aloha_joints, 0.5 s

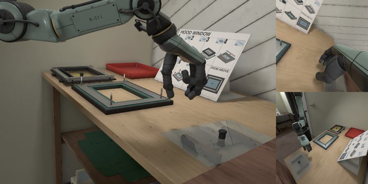R joints 35 28 79 13 -73 -21, 662 -330 102, 0 1 -100, 97 -24 0, 38, tips 20 28 149, 31 85 150, 8 84 150, -13 48 80. Torso joints 716. Base. Camera 216 -880 283, 47 84 -26, 88 -48 5
[0.612, 0.485, 1.380, 0.235, -1.267, -0.372, 0.33, 0.020, 0.028, 0.149, 0.031, 0.085, 0.150, 0.008, 0.084, 0.150, -0.013, 0.048, 0.080, 0.716, 0.000, 0.000, 0.000]

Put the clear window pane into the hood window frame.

[0.733, 0.709, 0.979, 0.254, -1.086, -0.428, 0.32, 0.020, 0.028, 0.149, 0.031, 0.085, 0.150, 0.008, 0.085, 0.150, -0.013, 0.048, 0.080, 0.716, 0.000, 0.000, 0.000]
